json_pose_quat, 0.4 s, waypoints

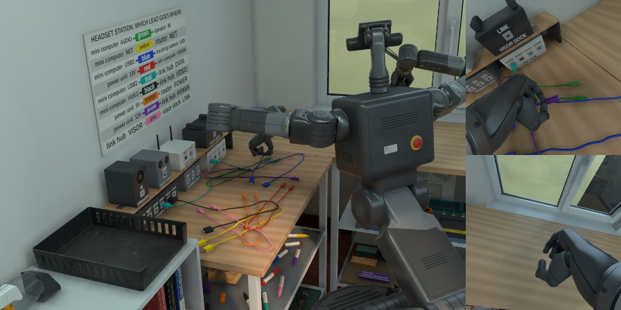R 398 -337 268, 35 21 -91, 52 -86 0, 6, tips 17 32 107, 18 62 108, 7 43 74, -10 40 66, -21 39 60. L 503 197 58, 6 -27 -96, -79 -60 12, 0, tips 17 -37 107, 19 -52 109, 7 -44 70, -10 -41 63, -22 -40 56. Base. Camera -1319 1108 907, 85 -36 -38, -41 -91 -6
{"right": {"position": [0.398, -0.337, 0.268], "rotation": [0.057, -0.943, -0.261, -0.200], "gripper": 0.006, "thumb": [0.017, 0.032, 0.107], "index": [0.018, 0.062, 0.108], "middle": [0.007, 0.043, 0.074], "ring": [-0.010, 0.040, 0.066], "little": [-0.021, 0.039, 0.060]}, "left": {"position": [0.503, 0.197, 0.058], "rotation": [0.111, 0.891, -0.431, 0.089], "gripper": 0.000, "thumb": [0.017, -0.037, 0.107], "index": [0.019, -0.052, 0.109], "middle": [0.007, -0.044, 0.070], "ring": [-0.010, -0.041, 0.063], "little": [-0.022, -0.040, 0.056]}, "base": [0.000, 0.000, 0.000]}

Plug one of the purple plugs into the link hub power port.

{"right": {"gripper": 0.007, "thumb": [0.018, 0.031, 0.106]}, "left": {"position": [0.526, 0.206, 0.052], "rotation": [0.110, 0.962, -0.217, 0.123], "gripper": 0.001, "thumb": [0.017, -0.044, 0.104], "index": [0.020, -0.046, 0.105], "little": [-0.021, -0.040, 0.056]}}
